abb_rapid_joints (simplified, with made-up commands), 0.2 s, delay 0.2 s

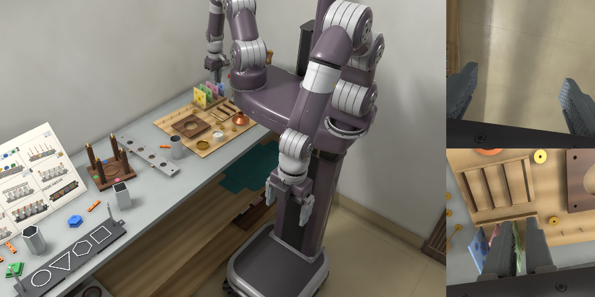R joints 121 38 35 84 0 22 -26, -142 -531 196, 0 0 -100, 100 -7 0, 16. L joints 4 15 24 112 0 29 -3, 387 207 333, 0 0 -100, 0 100 0, 94. Torso joints 897. Base. Camera 987 528 1108, -56 -51 -65, -66 75 -1
T_ROB_R: MoveAbsJ [120.7,38.3,34.9,84.4,-0.1,22.2,-26.5], v10, fine, tool0;
T_ROB_R: g_MoveTo 15.8;
T_ROB_L: MoveAbsJ [3.5,14.5,24.3,112.2,-0.1,29.1,-3.4], v10, fine, tool0;
T_ROB_L: g_MoveTo 94.0;
Set_torso [896.9];
Set_base [0.0,0.0,0.0];

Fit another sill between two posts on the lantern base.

T_ROB_R: MoveAbsJ [120.5,38.3,34.9,84.4,-0.2,22.2,-26.1], v200, fine, tool0;
T_ROB_L: MoveAbsJ [3.4,14.7,24.3,111.9,-0.2,29.2,-3.2], v200, fine, tool0;
Set_base [-16.0,39.2,0.4];
